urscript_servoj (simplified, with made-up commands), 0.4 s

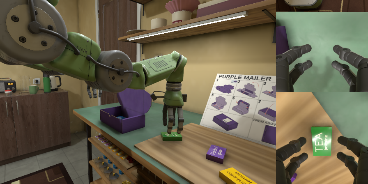R joints -7 -4 60 45 45 -127 -1, 535 -143 899, 0 0 -100, 60 80 0, 61, tips 19 -38 147, 18 39 147, -18 39 147, -18 -39 147. L joints 36 -4 67 44 72 -150 -60, 453 412 952, 0 -21 -98, 0 98 -21, 42, tips 19 29 146, 18 -29 146, -18 -28 146, -18 29 147. Torso joints 765. Base. Camera 46 -523 1136, 62 77 -16, 78 -63 1
right: servoj([-0.1158, -0.0687, 1.0500, 0.7925, 0.7874, -2.2092, -0.0261])
right: rq_move(132)
right: set_thumb([0.019, -0.038, 0.147])
right: set_index([0.018, 0.039, 0.147])
right: set_middle([-0.018, 0.039, 0.147])
right: set_ring([-0.018, -0.039, 0.147])
left: servoj([0.6227, -0.0778, 1.1723, 0.7735, 1.2592, -2.6117, -1.0510])
left: rq_move(171)
left: set_thumb([0.019, 0.029, 0.146])
left: set_index([0.018, -0.029, 0.146])
left: set_middle([-0.018, -0.028, 0.146])
left: set_ring([-0.018, 0.029, 0.147])
set_torso([0.765])
set_base([0.000, 0.000, 0.0000])

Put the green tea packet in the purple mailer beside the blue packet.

right: servoj([-0.1168, -0.0427, 0.9533, 0.7894, 0.7160, -2.0979, -0.0933])
right: rq_move(164)
right: set_thumb([0.019, -0.030, 0.147])
right: set_index([0.018, 0.031, 0.147])
right: set_middle([-0.018, 0.031, 0.147])
right: set_ring([-0.018, -0.031, 0.147])
left: servoj([0.6231, -0.0786, 1.1732, 0.7732, 1.2600, -2.6124, -1.0508])
left: set_ring([-0.018, 0.028, 0.146])
set_base([0.000, 0.000, -0.0002])
